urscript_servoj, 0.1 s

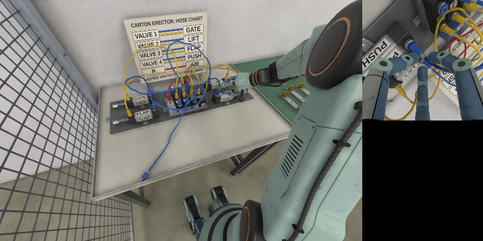R joints 38 17 105 69 57 -112, 506 -175 113, 61 43 -67, 59 32 74, 18, tips 0 -16 147, 15 9 147, -15 9 147. Torso joints 161. Base. Head -17 53. Camera 52 188 553, 58 -18 -80, -29 -96 0
servoj([0.6656, 0.2917, 1.8327, 1.2071, 0.9976, -1.9617])
rq_move(223)
set_thumb([0.000, -0.016, 0.147])
set_index([0.015, 0.009, 0.147])
set_middle([-0.015, 0.009, 0.147])
set_torso([0.161])
set_base([0.000, 0.000, 0.0000])
set_head([-0.2973, 0.9231])

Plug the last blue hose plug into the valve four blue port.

servoj([0.7159, 0.2591, 1.8437, 1.1775, 1.0469, -1.9564])
rq_move(228)
set_thumb([0.000, -0.015, 0.147])
set_index([0.014, 0.008, 0.147])
set_middle([-0.013, 0.008, 0.147])
set_base([0.000, 0.000, 0.0001])
